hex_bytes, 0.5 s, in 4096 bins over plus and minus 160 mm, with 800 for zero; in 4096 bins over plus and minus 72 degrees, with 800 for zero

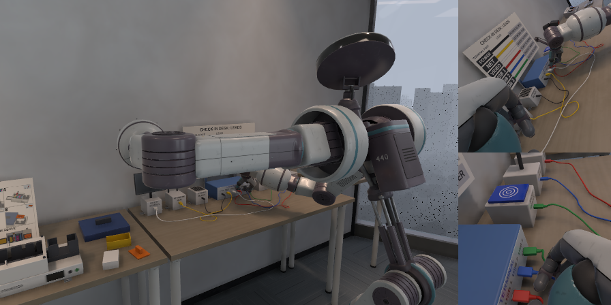R 76 575 1764, -50 77 39, 83 30 47, 5, tips 25 40 133, 27 77 135, 8 54 93. L -259 339 1161, 0 98 18, -30 17 -94, 9, tips 24 -38 133, 26 -80 135, 9 -54 93. Base. Camera 1425, 0 18 98, 100 0 0

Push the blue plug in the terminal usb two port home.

7B78568C480D80080BF3D800800800800800800800800800800800800800800800EC7800800800800800800800800800800800800
